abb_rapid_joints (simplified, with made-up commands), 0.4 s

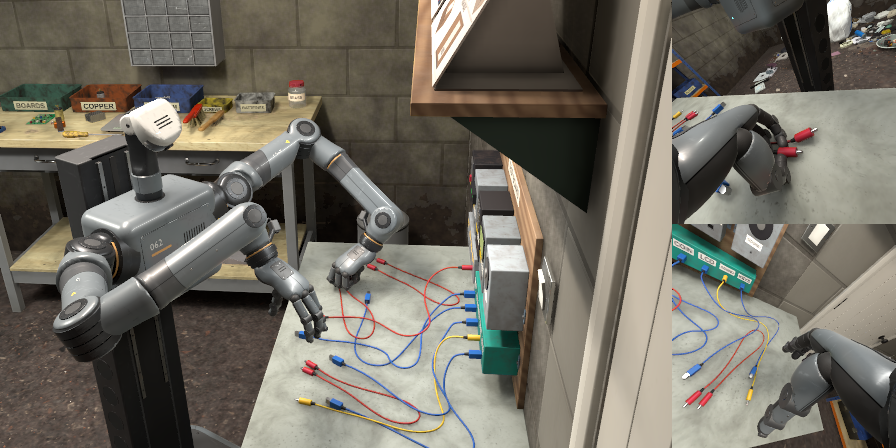R joints 79 58 -48 112 -113 95 -114, 503 -50 201, 0 0 -100, 100 0 0, 96, tips 17 -13 122, 29 106 123, 6 107 125, -18 107 121. L joints 40 107 -71 103 -47 80 67, 324 381 -1, -19 10 -98, 34 94 3, 0, tips 14 -35 106, 25 -56 108, 6 -44 71, -13 -40 63. Torso joints 566. Base. Camera 1256 -959 1002, -52 73 -45, 82 57 -3
T_ROB_R: MoveAbsJ [79.5,58.3,-48.3,112.5,-113.1,95.3,-114.5], v10, fine, tool0;
T_ROB_R: g_MoveTo 96.0;
T_ROB_R: Set_thumb [16.8,-12.7,121.9];
T_ROB_R: Set_index [29.1,106.0,123.5];
T_ROB_R: Set_middle [5.6,107.0,124.6];
T_ROB_R: Set_ring [-18.0,106.8,121.1];
T_ROB_L: MoveAbsJ [39.6,107.1,-70.8,103.0,-46.6,79.9,66.7], v10, fine, tool0;
T_ROB_L: g_MoveTo 0.0;
T_ROB_L: Set_thumb [14.3,-35.5,105.9];
T_ROB_L: Set_index [24.7,-55.6,107.8];
T_ROB_L: Set_middle [5.6,-44.1,70.6];
T_ROB_L: Set_ring [-13.2,-40.2,62.9];
Set_torso [565.5];
Set_base [0.0,0.0,0.0];

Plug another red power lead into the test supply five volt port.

T_ROB_R: MoveAbsJ [79.5,58.2,-48.3,112.4,-113.1,95.3,-114.5], v10, fine, tool0;
T_ROB_L: MoveAbsJ [39.6,107.0,-70.8,103.0,-46.6,79.9,66.7], v10, fine, tool0;
T_ROB_L: g_MoveTo 0.4;
T_ROB_L: Set_thumb [20.2,-52.7,97.0];
T_ROB_L: Set_index [23.8,-38.9,96.3];
T_ROB_L: Set_middle [5.6,-44.1,66.2];
T_ROB_L: Set_ring [-13.2,-40.7,58.4];
